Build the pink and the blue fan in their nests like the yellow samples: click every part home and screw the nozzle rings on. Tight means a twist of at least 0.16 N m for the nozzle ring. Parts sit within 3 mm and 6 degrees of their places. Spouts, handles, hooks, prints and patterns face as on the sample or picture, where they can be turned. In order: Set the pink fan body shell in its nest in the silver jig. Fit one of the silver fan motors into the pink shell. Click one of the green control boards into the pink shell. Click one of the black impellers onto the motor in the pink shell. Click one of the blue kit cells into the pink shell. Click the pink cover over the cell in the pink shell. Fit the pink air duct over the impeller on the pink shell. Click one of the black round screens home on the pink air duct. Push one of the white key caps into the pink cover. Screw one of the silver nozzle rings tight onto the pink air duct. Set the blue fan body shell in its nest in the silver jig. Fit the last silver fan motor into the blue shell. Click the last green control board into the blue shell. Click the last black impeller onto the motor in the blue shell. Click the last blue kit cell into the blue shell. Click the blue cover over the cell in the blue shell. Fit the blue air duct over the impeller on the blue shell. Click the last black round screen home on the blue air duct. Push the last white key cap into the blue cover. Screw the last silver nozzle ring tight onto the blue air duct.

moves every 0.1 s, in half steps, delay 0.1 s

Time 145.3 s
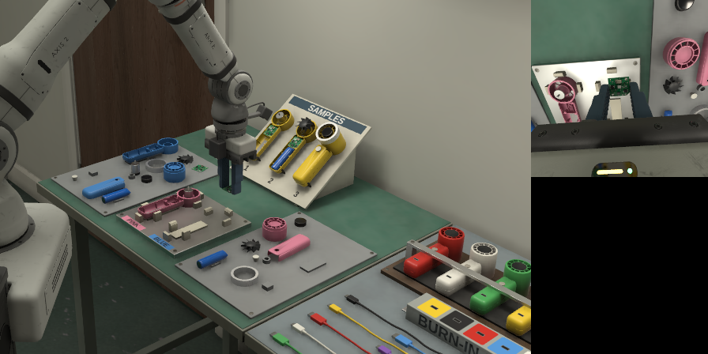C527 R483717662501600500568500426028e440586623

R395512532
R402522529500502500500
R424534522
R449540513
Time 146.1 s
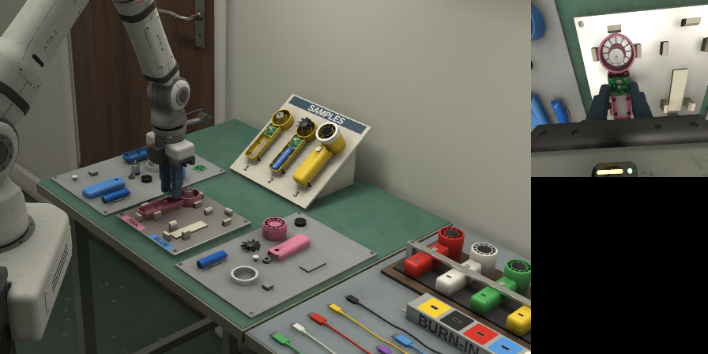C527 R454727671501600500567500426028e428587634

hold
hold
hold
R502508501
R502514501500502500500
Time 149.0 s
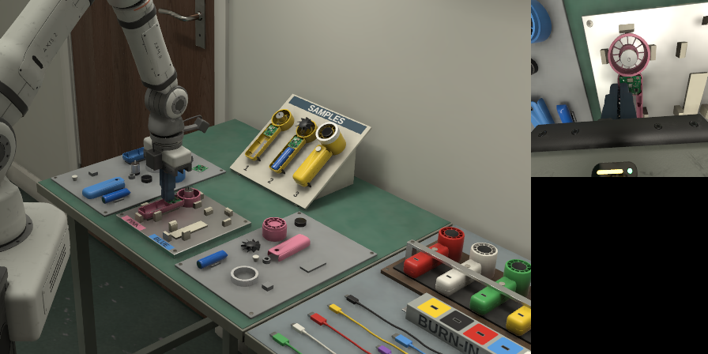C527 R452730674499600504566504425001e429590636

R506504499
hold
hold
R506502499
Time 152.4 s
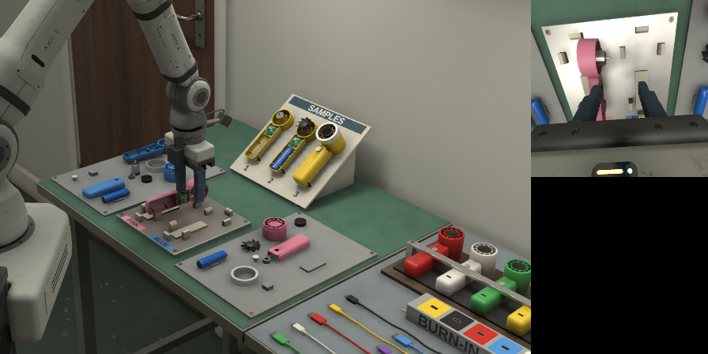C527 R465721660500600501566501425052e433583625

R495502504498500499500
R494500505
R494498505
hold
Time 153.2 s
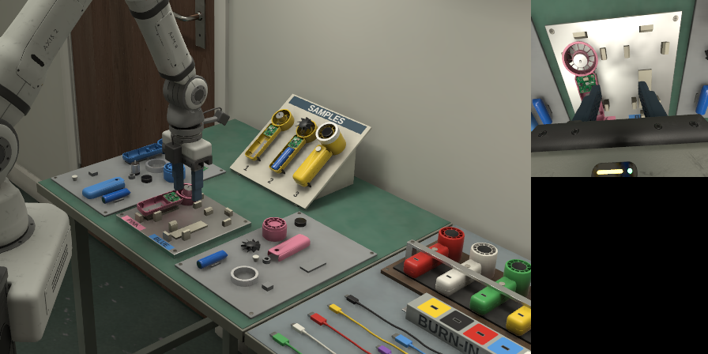C527 R464721661501600501566500425052e432583625

R480502522511498515500
R470506533518498520500
R465510536521498522500
R470520533520498521500
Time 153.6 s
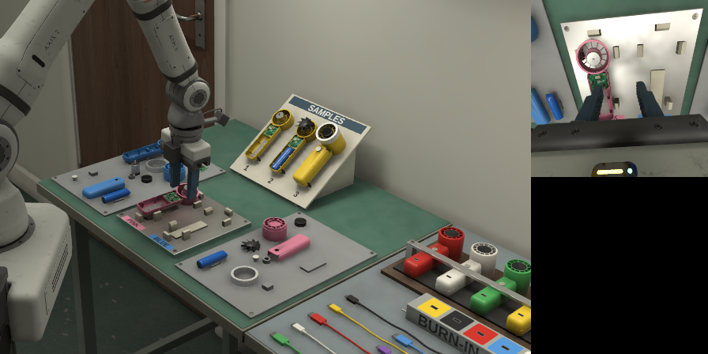C527 R460722665492599508567511426046e433584626

R480528525517498517500
R487528515512498511500
R491526509
R494524505
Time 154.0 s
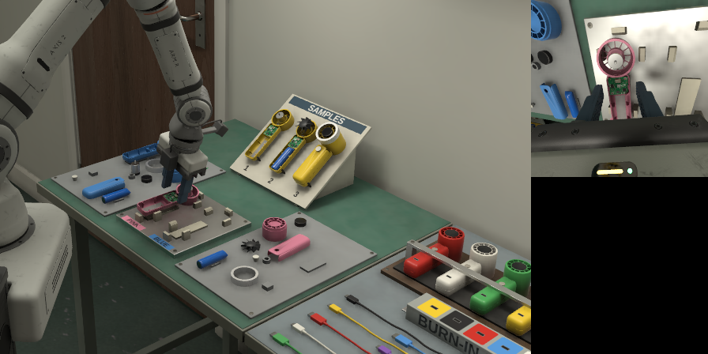C527 R455726671480596519566527430046e437588628

R495520504
R497512500
R498506499
hold
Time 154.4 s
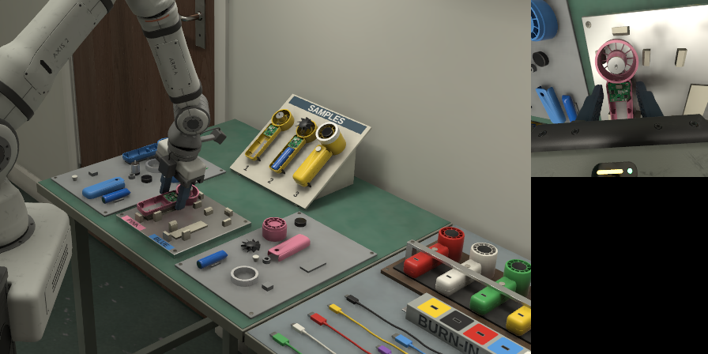C527 R454731672479596520566528430046e438591630

hold
R500500500500500500483
hold
hold
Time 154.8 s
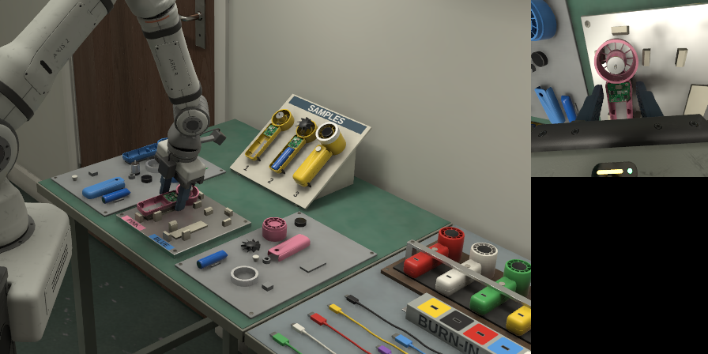C527 R454731672479596520566528430043e439592630

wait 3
R500500500500500500494
hold
hold
R501496498491502491500
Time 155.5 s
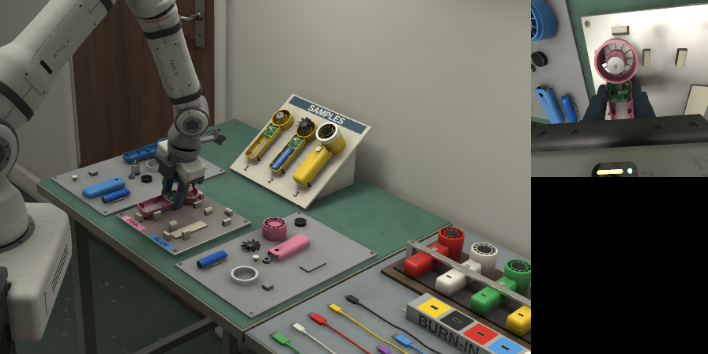C527 R454731672479596520566528430033e439592630

R503492500484502484500
R503492500481502482500
R503496500480502479500
R503498500482502480500
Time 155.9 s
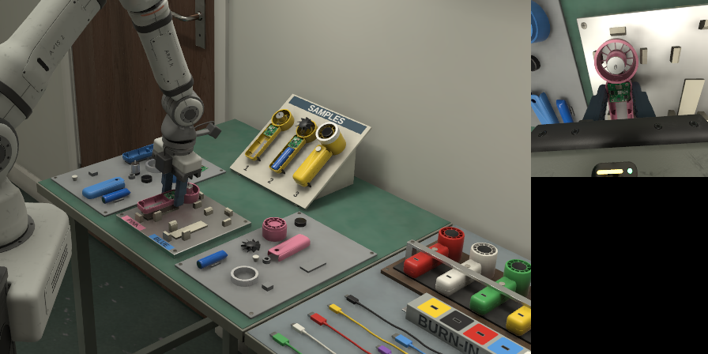C527 R455730672490599509567514427033e434590632

R503498500484502481500
R503498500491502489500
hold
hold
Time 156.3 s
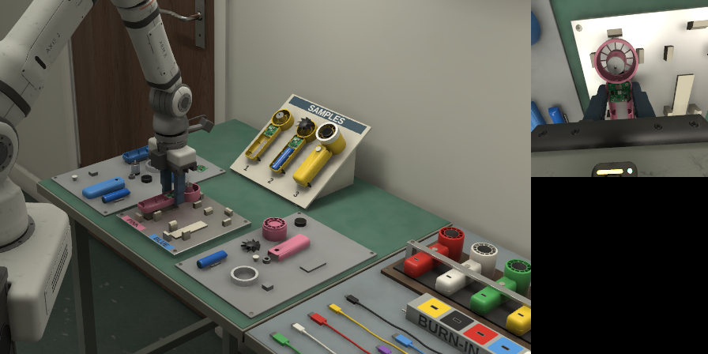C527 R455730672501600500567500425033e430590636

hold
R501504498
R501508498
R501512498
R500512500
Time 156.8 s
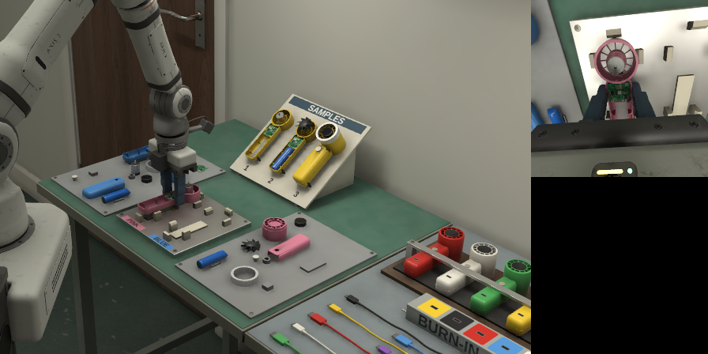C527 R455731671500600500567500425033e430590636

R498510499
R500508500500500500510
R500504500
hold
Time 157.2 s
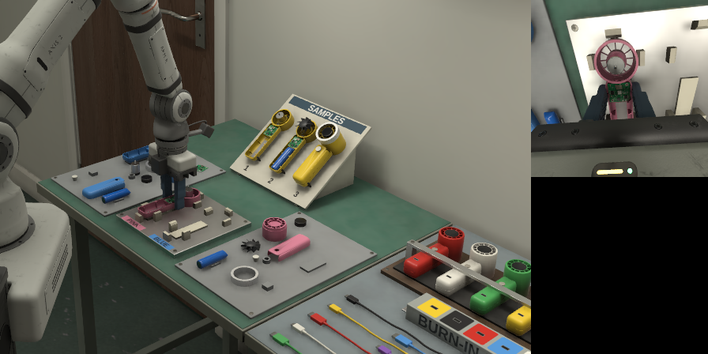C527 R455733671500600500567500425033e431592637

hold
hold
hold
R500484500
R498470499
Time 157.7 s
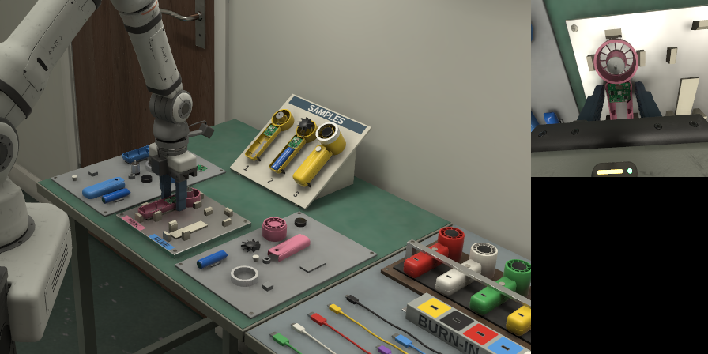C527 R455733671500600500567500425043e431592637

R498474496
R496488495
hold
hold
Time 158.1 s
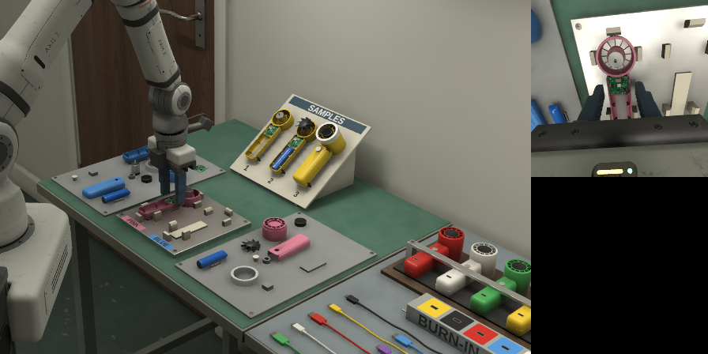C527 R455729671500600500566500425043e429588635

R498500499500500500460
R500500500500500500460
R500500500500500500460
R500500500500500500463
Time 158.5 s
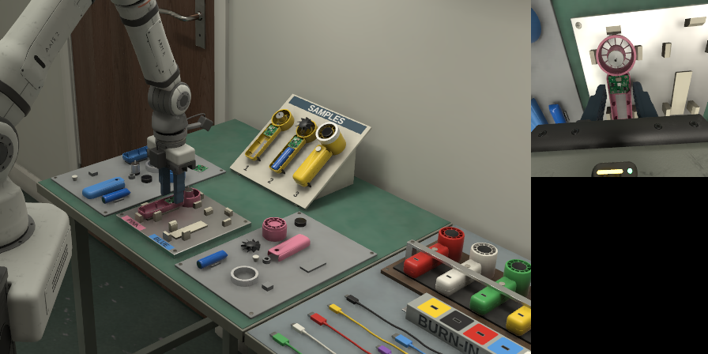C527 R455729671501600500567500425032e429588635

hold
hold
hold
hold
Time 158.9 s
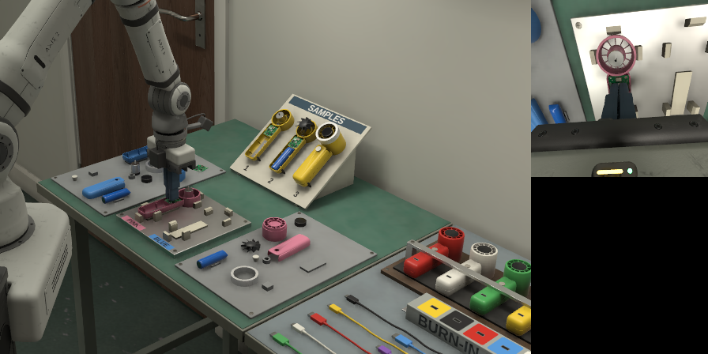C527 R455729671500600500567500425000e429588635

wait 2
R500504500
R500510500
R500514500
R500518500
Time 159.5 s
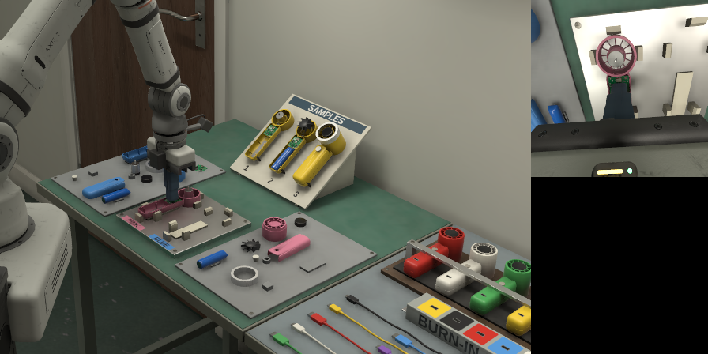C527 R455730671500600500567500425000e429589635

R500522500
R500528500
R500530500
hold
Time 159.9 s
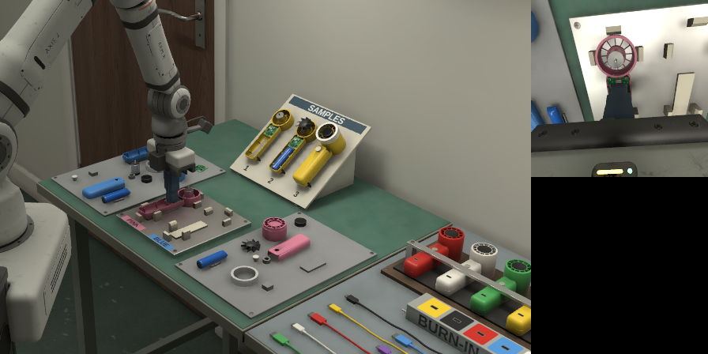C527 R455730671501600501567500425000e430590636

hold
R500508500
R501488498
R512464489
R526446477500500500540
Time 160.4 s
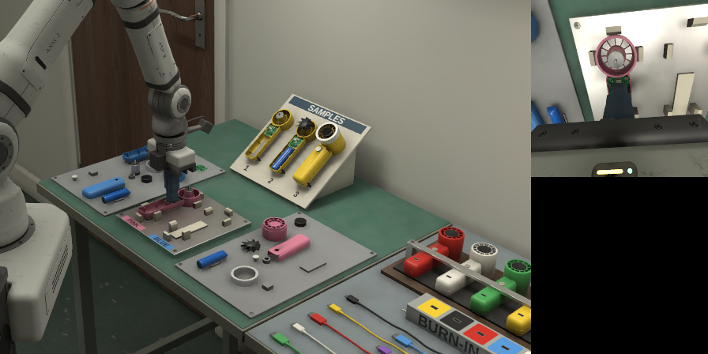C527 R455730671500600500567500425000e429589635

R550454457500500500540
R570472442500500500540
R582490431500500500540
R584502429500500500537
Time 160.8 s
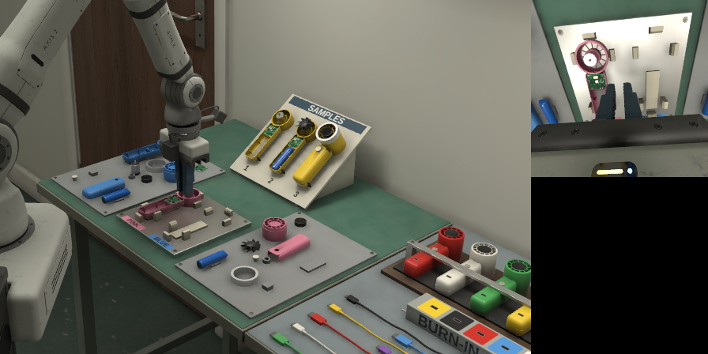C527 R462721664500600500567500425011e432583626

R585512430
R585518430
R581524430
R577526434
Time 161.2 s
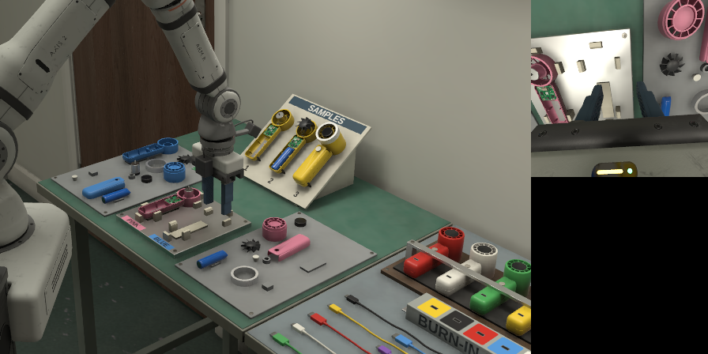C527 R482723647500600500567500425051e443585617

R564528447
R549526461
R529520476
R514514488
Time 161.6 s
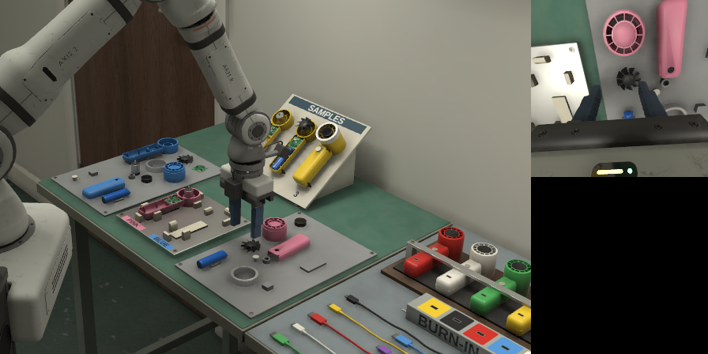C527 R496728636500600500566500425052e453591611

R505506496
hold
hold
hold
R500510500
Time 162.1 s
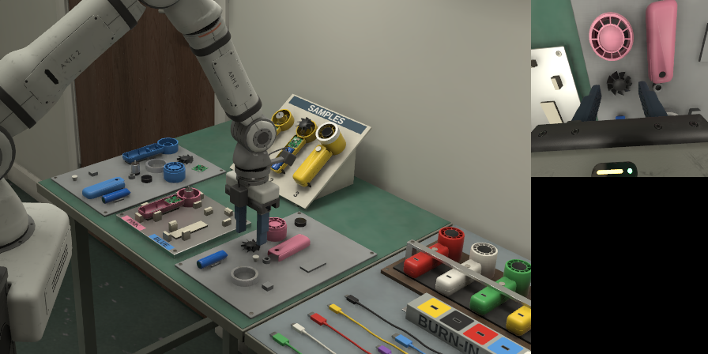C527 R498730634500600500567500425052e455593611

R498520499
R498524499
R500520500
R500512500
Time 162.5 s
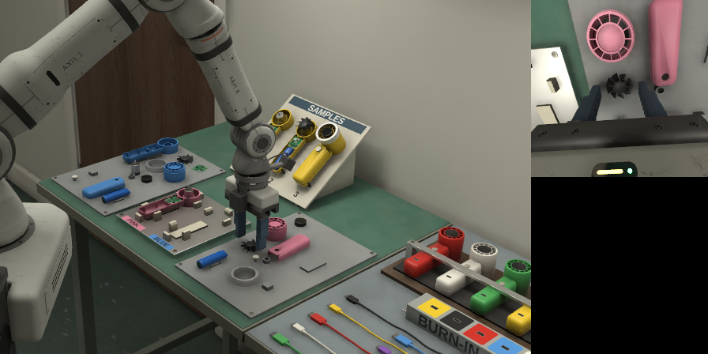C527 R498734634500600500567500425052e456595611

R500508500
hold
hold
R500500500500500500483
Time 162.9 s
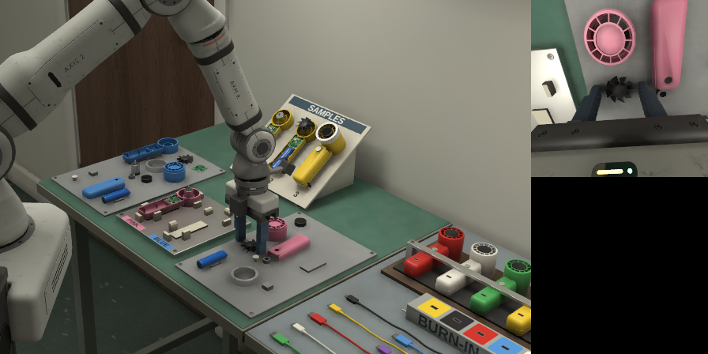C527 R498736634500600500567500425052e457596612

hold
hold
hold
hold
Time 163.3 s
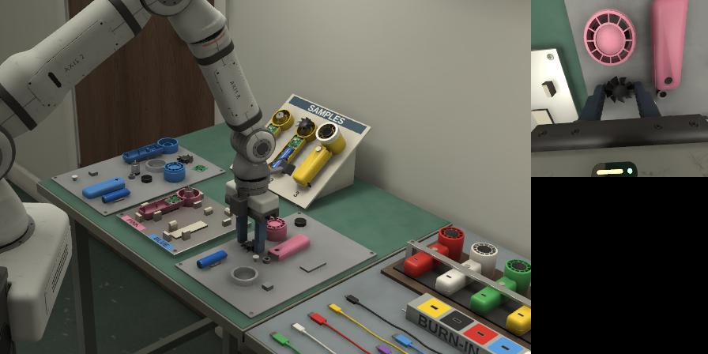C527 R498736634500600500567500425040e457596612

hold
R500498500500500500495
hold
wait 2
R500492500
